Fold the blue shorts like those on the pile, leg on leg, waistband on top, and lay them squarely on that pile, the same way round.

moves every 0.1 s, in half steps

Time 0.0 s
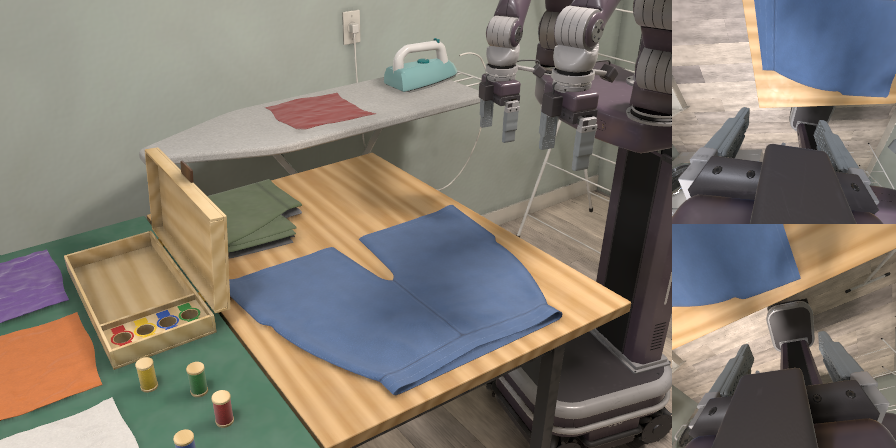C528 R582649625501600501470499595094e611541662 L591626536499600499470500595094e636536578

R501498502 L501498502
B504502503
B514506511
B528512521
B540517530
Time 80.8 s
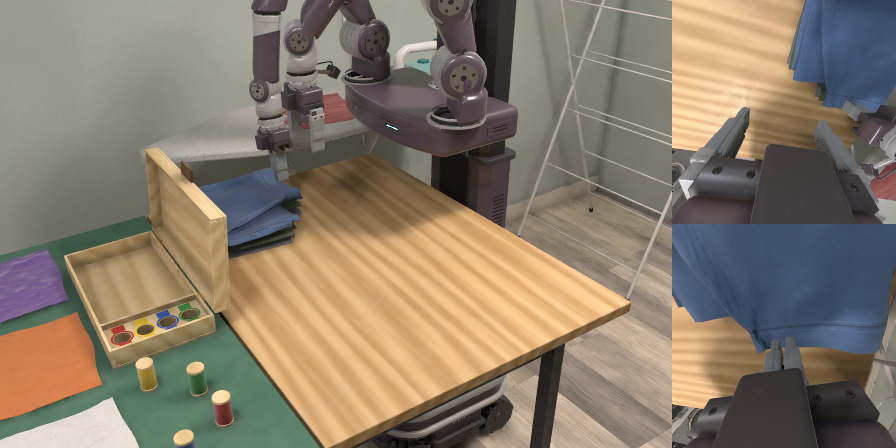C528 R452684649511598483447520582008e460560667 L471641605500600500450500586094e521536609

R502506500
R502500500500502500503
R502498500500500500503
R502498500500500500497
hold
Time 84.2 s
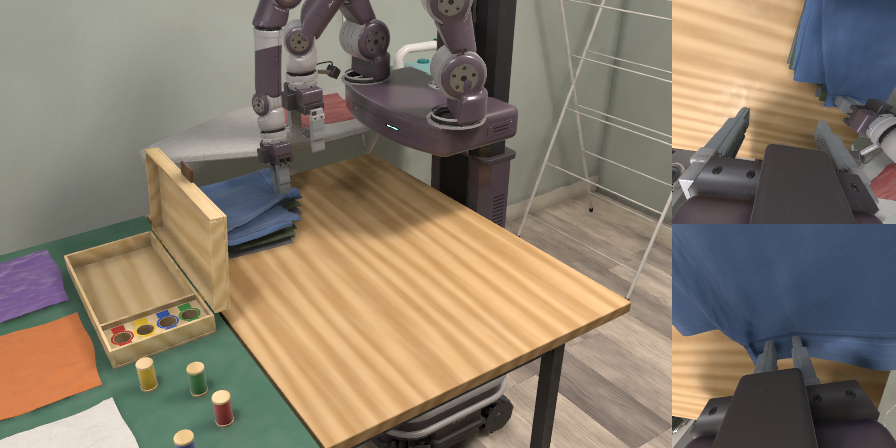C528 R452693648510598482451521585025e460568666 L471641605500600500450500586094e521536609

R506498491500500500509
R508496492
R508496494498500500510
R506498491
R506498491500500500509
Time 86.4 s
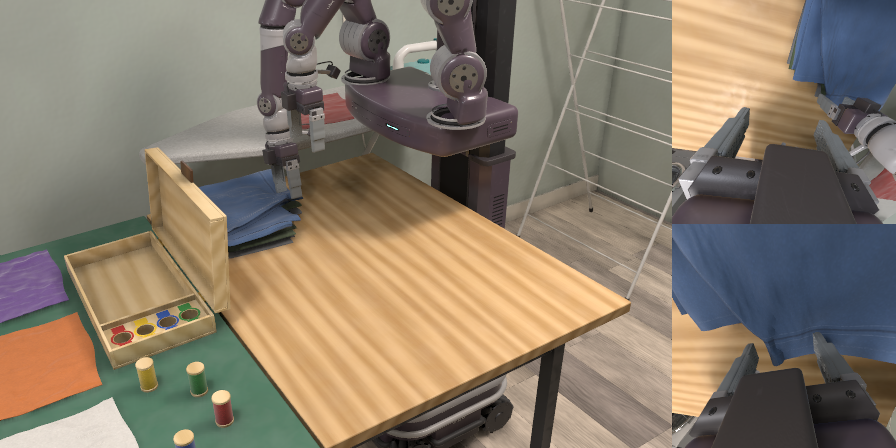C528 R456690641510598482451521584080e464566661 L471641605500600501450500586094e521536609

R501462504
R500458506
R501452511502500500500
R501450513504500501503
R502448517503500503500
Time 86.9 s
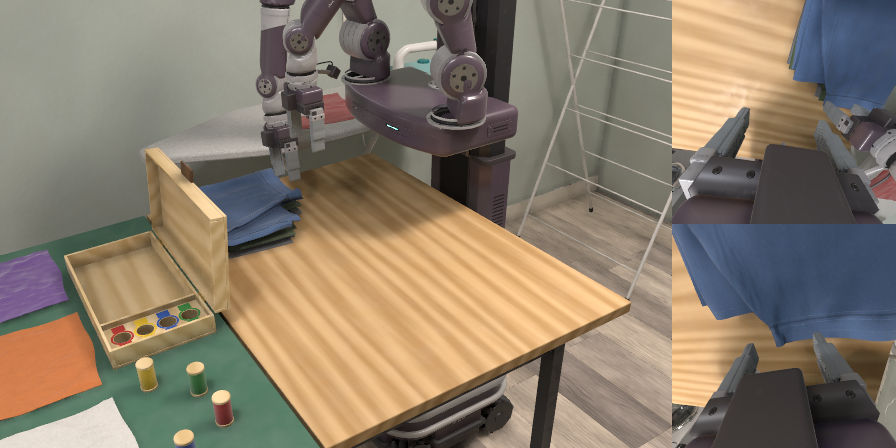C528 R456678643510598482451520585082e466555664 L471641605500600501450500586094e521536609

R501448521503500503500
R499446527506500501500
R500446531508500502503
R501450535507500504500
R500450539507500504500
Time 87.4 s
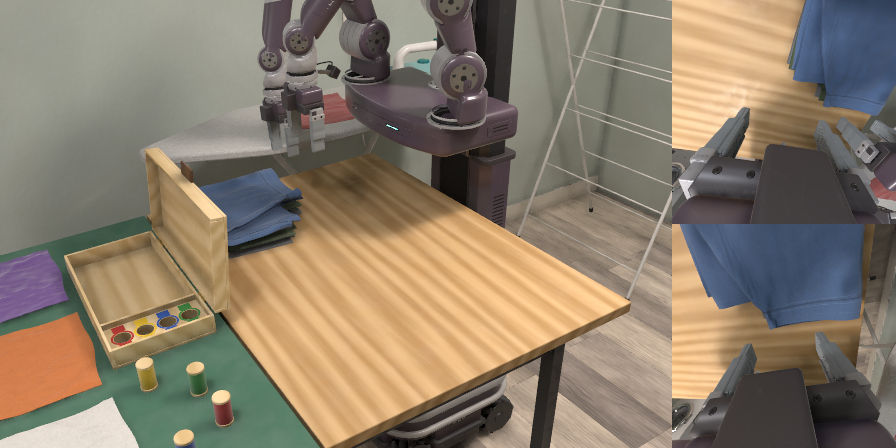C528 R455666649507599486450515585086e472542670 L471641605500600501450500586094e521536608

R501452544507500504500
R501454546509500504504
R502456550510500502500e546476538 Le500498500
R501460552510500502500e546480538
R501464552507500504500e545484536
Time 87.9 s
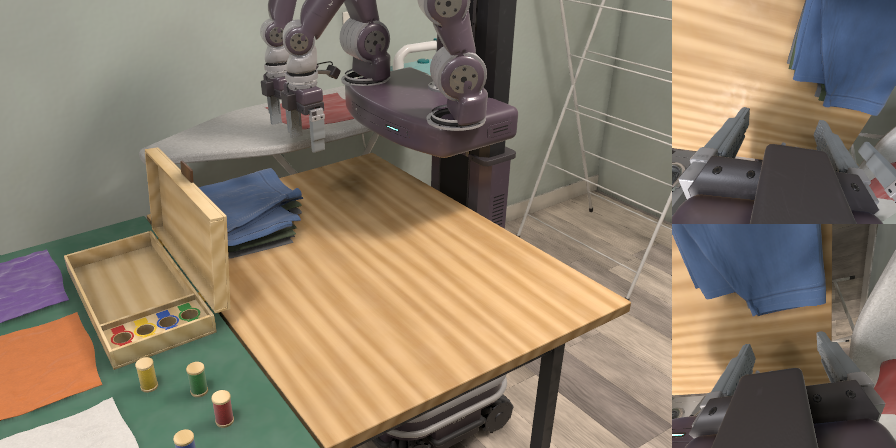C528 R455653661504600493450508586090e483533681 L471641605500600501450500586094e521536608

R502468550507500504503
R502472550507500504500
R499474545508500502500
R500478541508500502500
R501484535
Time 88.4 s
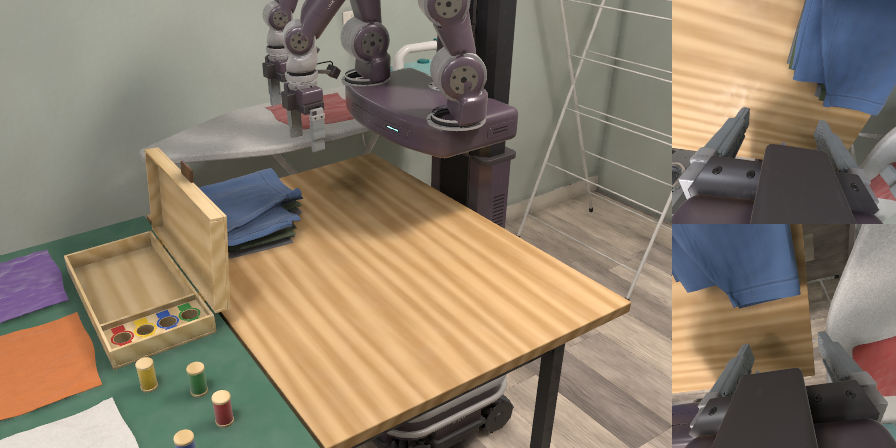C528 R455645675500600499450501586093e492530688 L471641606500600501450500586094e521536608

R501490521
R502496507502500500500
hold
hold
hold
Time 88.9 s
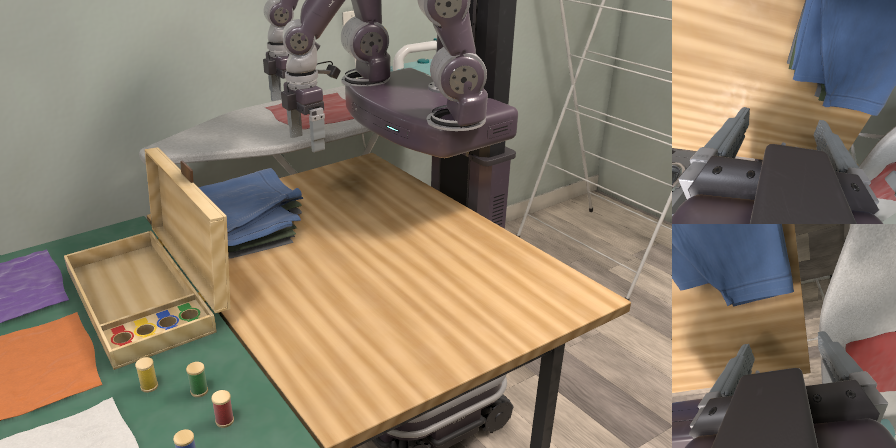C528 R455644677500600500450500586093e494529689 L471641606500600500450500586094e521536609

hold
hold
hold
hold
hold
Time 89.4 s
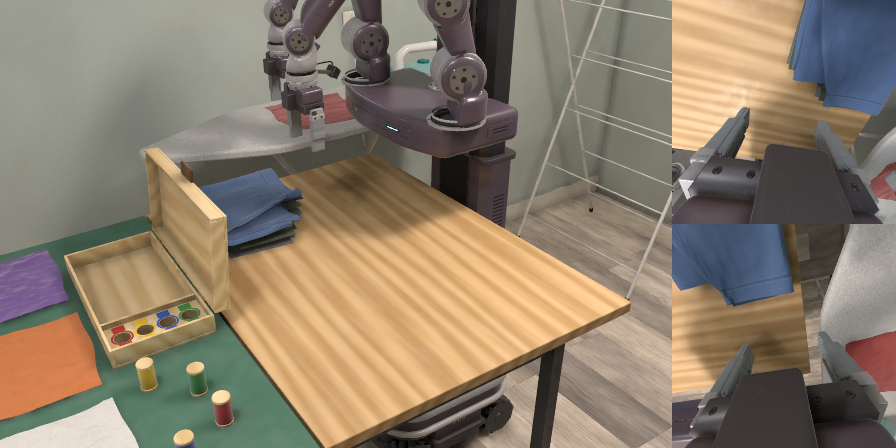C528 R455644677500600500450500586093e494529689 L471641606500600500450500586094e521536609

hold
hold
hold
hold
hold
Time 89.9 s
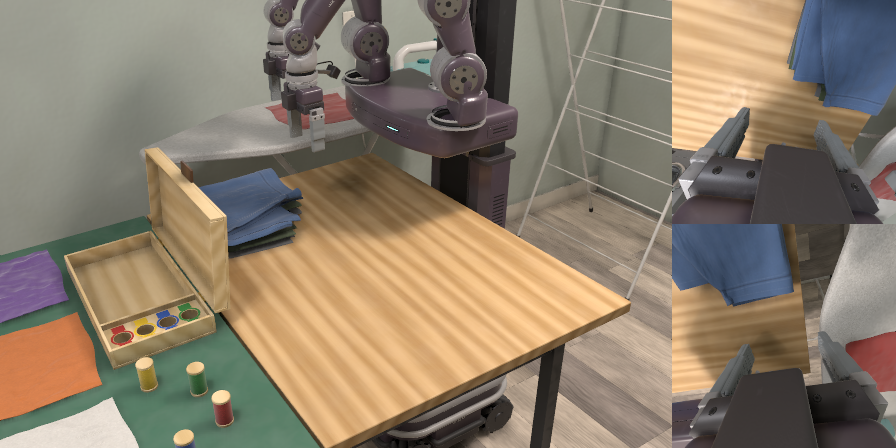C528 R455644677500600500450500586093e494529689 L471641606500600500450500586094e521536609

done
